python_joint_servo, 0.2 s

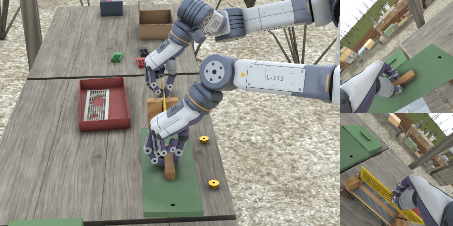R joints 75 13 -61 88 45 -95 52, 613 4 229, -8 -2 -100, 99 14 -8, 0, tips 16 40 124, 20 54 124, 5 51 122, -10 40 66, -21 39 60. L joints 115 61 -116 98 78 -54 41, 620 336 230, 0 0 -100, -100 2 0, 14, tips 16 -34 125, 22 -64 124, 4 -64 124, -10 -40 66, -21 -39 59. Torso joints 725. Base. Camera 679 1350 850, -5 -89 -45, -100 7 -1
right.servo_j([1.311, 0.234, -1.071, 1.538, 0.793, -1.665, 0.903])
right.gripper.move(0.000)
right.move_thumb(0.016, 0.040, 0.124)
right.move_index(0.020, 0.054, 0.124)
right.move_middle(0.005, 0.051, 0.122)
right.move_ring(-0.010, 0.040, 0.066)
right.move_little(-0.021, 0.039, 0.060)
left.servo_j([1.998, 1.060, -2.025, 1.702, 1.359, -0.947, 0.716])
left.gripper.move(0.014)
left.move_thumb(0.016, -0.034, 0.125)
left.move_index(0.022, -0.064, 0.124)
left.move_middle(0.004, -0.064, 0.124)
left.move_ring(-0.010, -0.040, 0.066)
left.move_little(-0.021, -0.039, 0.059)
torso.move(0.725)
base.move(0.000, 0.000, 0.000)

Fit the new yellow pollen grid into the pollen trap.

right.servo_j([1.300, 0.240, -1.071, 1.540, 0.795, -1.651, 0.893])
right.move_thumb(0.016, 0.058, 0.116)
right.move_index(0.020, 0.045, 0.121)
right.move_middle(0.005, 0.044, 0.119)
right.move_little(-0.022, 0.039, 0.060)
left.servo_j([2.000, 1.060, -2.024, 1.704, 1.359, -0.948, 0.717])
left.gripper.move(0.000)
left.move_thumb(0.017, -0.059, 0.116)
left.move_index(0.021, -0.052, 0.120)
left.move_middle(0.005, -0.053, 0.119)
left.move_ring(-0.010, -0.040, 0.065)
